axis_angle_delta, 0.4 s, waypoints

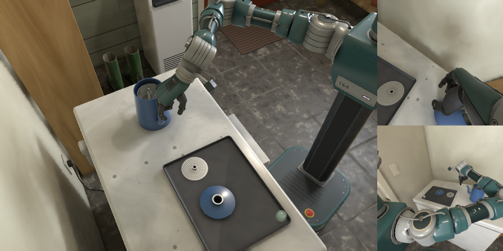R 566 -335 185, 1 0 -100, 95 -31 1, 21, tips 15 22 124, 15 72 126, 6 43 73, -10 41 64, -22 39 59. Base. Camera 934 175 966, -39 -45 -80, -73 68 -4

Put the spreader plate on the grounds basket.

position: 1.7 9.7 -7.6; rotation: 0.02 0.10 0.99 5.0; gripper: 2.1; thumb: 0.0 0.0 0.0; index: 0.0 -0.1 0.0; middle: 0.0 0.0 0.1; ring: 0.0 -0.1 0.1; little: 0.0 0.0 0.0
